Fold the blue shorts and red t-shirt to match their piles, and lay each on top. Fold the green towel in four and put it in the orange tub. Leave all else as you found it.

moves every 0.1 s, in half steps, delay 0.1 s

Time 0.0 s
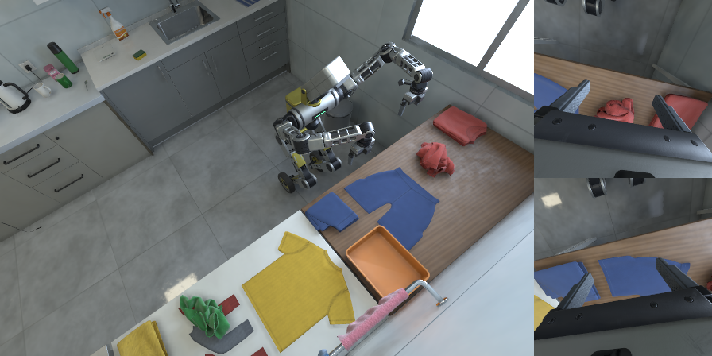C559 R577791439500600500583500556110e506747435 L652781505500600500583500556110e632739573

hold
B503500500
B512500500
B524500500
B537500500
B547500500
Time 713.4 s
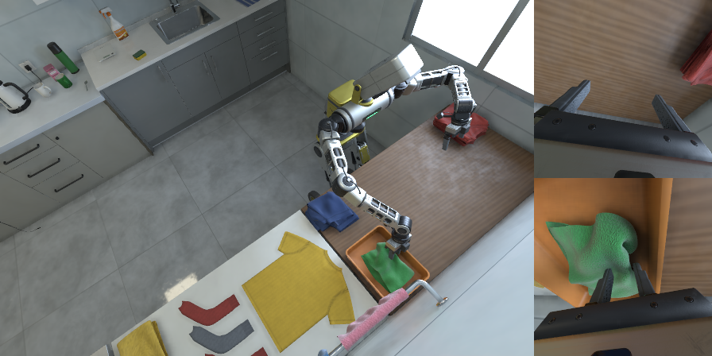C559 R603825322501594466581519555036e546755381 L693789449515597478583500556109e703752529

R497466506
R499466507
R499466507500500500503
R494472506501502499500
R490480501503504497503
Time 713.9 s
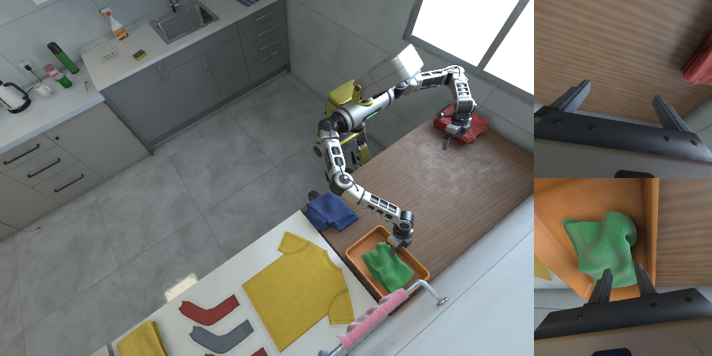C559 R603816323501594466581519555039e543750380 L694789449515597479583500556109e703752529

R487482499504508496500
R483480497503510494505
R480478497504510493500
R479476496504512493504
R479476496504512493500
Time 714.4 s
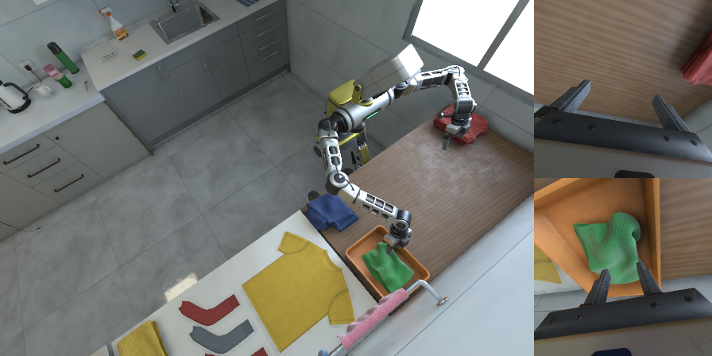C559 R599811323503595468586514549047e538748380 L694789449515597478583500556109e703752529

R477474497507512493504
R477474497507512493500
R477476497506512492503
R480478497504512493500
R483480497504512496500
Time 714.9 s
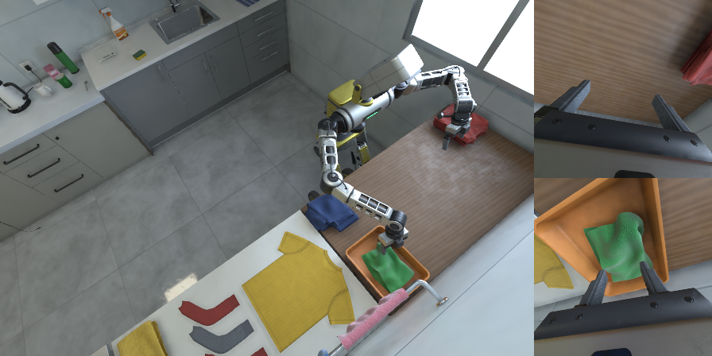C559 R592803322507596473592504539058e532745380 L694789449515597478583500556109e703752529

R487482499504508496500
R487486499504506496500
R490492499
R496496499500502500503
hold
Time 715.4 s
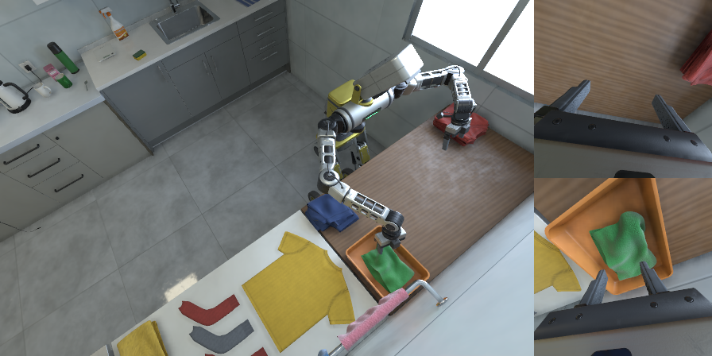C559 R589799322508597476594500533058e529744381 L693789449515597479583500556109e703752529

hold
hold
hold
R503512492499498499495
R503524483497494497489
R501532476494490497500
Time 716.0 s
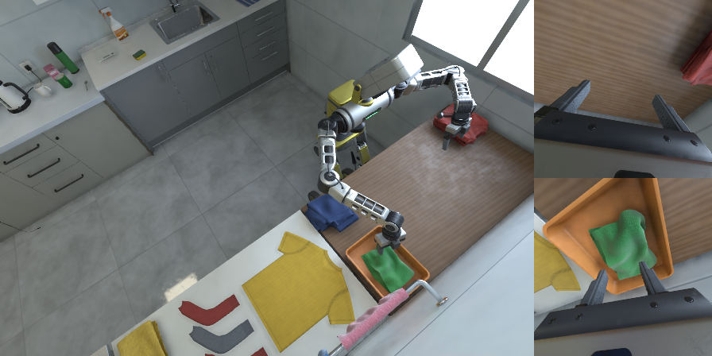C559 R589800321509596475594500533056e529744381 L693789449515597478583500556109e703752529

R501534470493490496493
R501538467493490496500
R501540467492488497495
R501538467492488497500
R501534470493490496496
